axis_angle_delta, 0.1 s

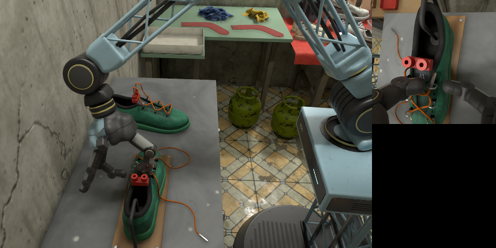R 664 222 103, -33 25 -91, 94 14 -30, 27, tips 0 -26 158, 30 122 160, 0 24 160, -30 124 157. Camera 481 700 701, 7 -75 -65, -99 -10 1

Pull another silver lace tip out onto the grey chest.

position: -0.1 0.9 0.1; rotation: -1.00 -0.10 0.00 2.0; gripper: 2.7; thumb: 0.0 0.0 0.0; index: 0.0 0.4 -0.4; middle: 0.0 0.1 0.0; ring: 0.0 0.0 0.0
